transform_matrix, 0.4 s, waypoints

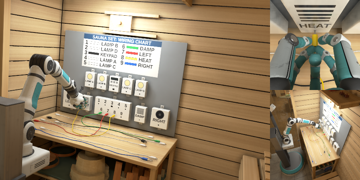R 763 108 97, 67 0 -74, -60 -59 -54, 18, tips 0 -24 147, 24 -8 147, 5 4 145, 13 -17 93, -5 -4 145. Base. Camera -893 -927 609, 92 35 -17, 37 -92 11
matrix: 0.441 -0.598 0.670 0.763 -0.805 -0.593 0.002 0.108 0.396 -0.540 -0.743 0.097; gripper: 0.018; thumb: 0.000 -0.024 0.147; index: 0.024 -0.008 0.147; middle: 0.005 0.004 0.145; ring: 0.013 -0.017 0.093; little: -0.005 -0.004 0.145
base: 0.000 0.000 0.000

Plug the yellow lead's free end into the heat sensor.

matrix: 0.441 -0.597 0.671 0.766 -0.805 -0.593 0.002 0.108 0.396 -0.541 -0.742 0.099; thumb: 0.000 -0.025 0.147; middle: -0.004 -0.004 0.137; ring: 0.013 -0.017 0.094; little: 0.004 0.001 0.138
